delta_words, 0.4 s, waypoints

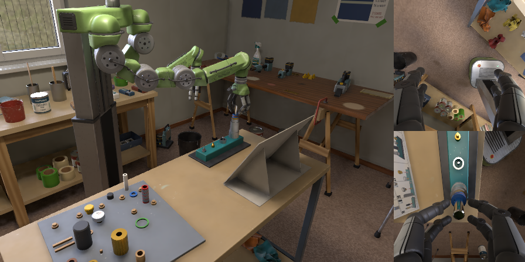R 227 551 1383, 0 100 0, -70 0 71, 33, tips 19 -24 146, 18 24 147, -18 24 147, -18 -24 147. L 3 584 1714, 0 100 0, -15 0 -99, 126, tips 18 74 147, 18 -74 147, -18 -74 147, -18 74 147. Base. Camera 751, 1 44 90, 100 -2 0

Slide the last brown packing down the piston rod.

R right 2 up 51 near 13 tipaway 0 open 4t500498500i500502500m500502500r500499500 L right 0 tipaway 0 B500500500
